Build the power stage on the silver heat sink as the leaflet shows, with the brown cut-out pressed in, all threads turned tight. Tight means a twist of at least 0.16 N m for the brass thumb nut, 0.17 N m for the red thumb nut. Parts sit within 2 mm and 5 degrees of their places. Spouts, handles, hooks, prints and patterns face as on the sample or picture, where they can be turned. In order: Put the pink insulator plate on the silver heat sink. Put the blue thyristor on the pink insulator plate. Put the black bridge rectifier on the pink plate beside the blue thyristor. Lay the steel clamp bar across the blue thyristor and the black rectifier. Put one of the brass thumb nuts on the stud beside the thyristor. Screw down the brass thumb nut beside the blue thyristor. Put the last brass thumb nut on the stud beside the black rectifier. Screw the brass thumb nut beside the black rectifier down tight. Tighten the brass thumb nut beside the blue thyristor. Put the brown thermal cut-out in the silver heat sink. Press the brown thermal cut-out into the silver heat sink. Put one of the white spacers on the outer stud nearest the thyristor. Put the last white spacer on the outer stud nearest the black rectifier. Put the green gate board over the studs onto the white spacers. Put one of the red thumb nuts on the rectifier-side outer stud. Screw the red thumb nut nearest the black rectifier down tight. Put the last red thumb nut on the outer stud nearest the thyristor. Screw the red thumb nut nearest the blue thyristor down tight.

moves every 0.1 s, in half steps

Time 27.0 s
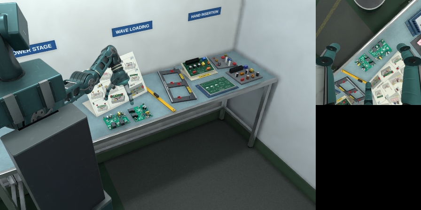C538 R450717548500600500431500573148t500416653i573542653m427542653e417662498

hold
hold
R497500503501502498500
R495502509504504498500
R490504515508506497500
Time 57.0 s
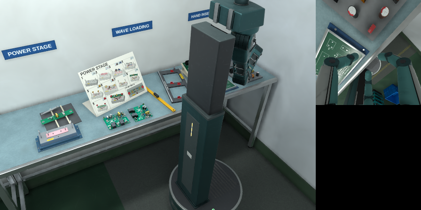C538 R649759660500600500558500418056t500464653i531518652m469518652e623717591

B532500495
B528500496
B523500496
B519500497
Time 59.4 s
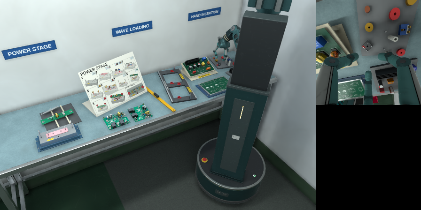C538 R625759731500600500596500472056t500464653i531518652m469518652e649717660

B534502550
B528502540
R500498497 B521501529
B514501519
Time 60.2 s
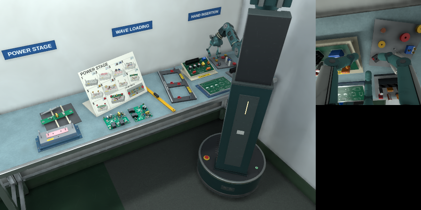C538 R615759739500600500599500484056t500464653i531518652m469518652e646717673

hold
hold
hold
hold
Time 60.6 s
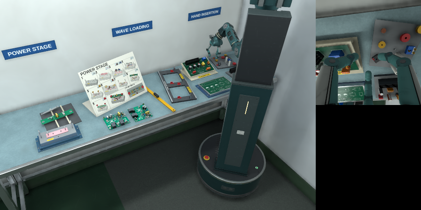C538 R614759739500600500599500484056t500464653i531518652m469518652e645717673

hold
R501488498t500505500i496498500m504498500
R506476502500498500500
R524464512500494500500t500505500i496498500m504498500
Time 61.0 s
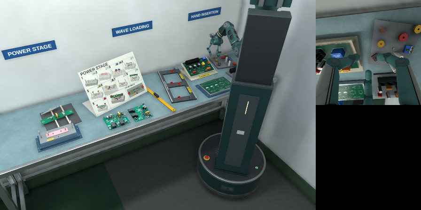C538 R615756739500600500599500485048t500468653i528516652m472516652e646716674

R547464522500490500500t500504500i496498500m504498500
R575490532500482500500t500504499i496498499m504497499
R596522542500476500500t500511496i487492495m513492495
R603542546500474500500t500502500i498499500m502499500
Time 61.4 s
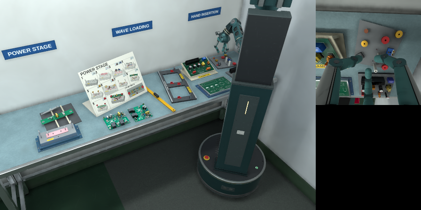C538 R632756747500600500600500499029t500477650i519511650m481511650e651713681

R599548545500474500500t500506499i493496498m507496498
R584546537500476500500t500495502i506503503m494503503
R566542530500482500500i505503502m495503502
R543534518501488498500
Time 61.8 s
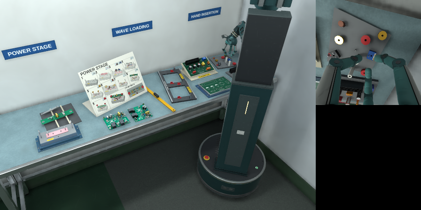C538 R649766754499600500599501515037t500473652i523513652m477513652e659706691

R523524509
R507512504501498498500
hold
R498500499
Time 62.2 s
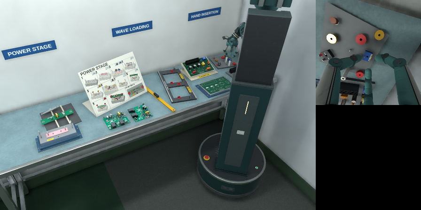C538 R651768755500600501599500517040t500472652i524514652m476514652e660704693

hold
hold
R500504500
R501510498
R501518498
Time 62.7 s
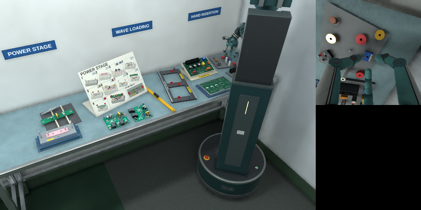C538 R651769755500600501599500517040t500472652i524514652m476514652e660704693

R503526500497500500500
R502530501
R502530501
R500522500
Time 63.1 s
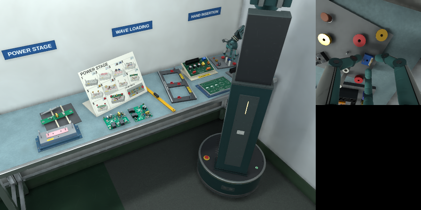C538 R651775755500600499599500517040t500472652i524514652m476514652e661702695

R500512500
R500506500
hold
hold
Rt500503500i498499500m502499500
